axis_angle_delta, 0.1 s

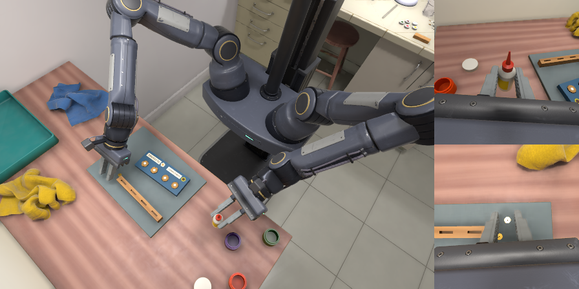R 631 -184 48, 55 3 -83, 6 -100 0, 24. L 517 193 137, 86 -25 -44, -28 -96 0, 26. Base. Camera 681 280 841, -41 -30 -86, -66 75 5

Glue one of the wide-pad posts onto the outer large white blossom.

right position: 0.0 0.0 -1.2; rotation: -0.04 0.03 1.00 0.6; gripper: 2.1
left position: 0.0 0.0 0.0; gripper: 2.3
base: 0.0 0.0 0.0
